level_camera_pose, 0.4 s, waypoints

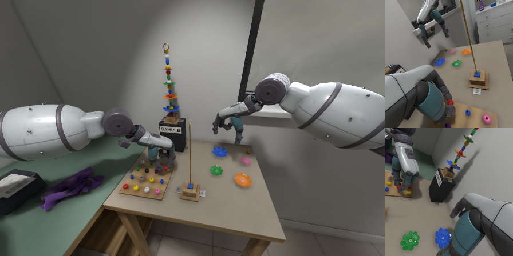R 148 312 474, -1 100 1, -69 -2 73, 62, tips 22 2 154, 21 114 155, 9 54 93. L -114 407 387, 7 99 -12, -87 0 -50, 3, tips 22 -42 153, 24 -74 155, 9 -56 78. Base. Head 10 30. Camera 1265, 0 50 87, 100 0 0
R537578368499600501431498573062t500500500i500500500m500500500 L471602347507599488413500450003t500500500i500500500m500500500 B500500500 E500500

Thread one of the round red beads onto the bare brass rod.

L475579344505599487409500458000t501489497i502511497
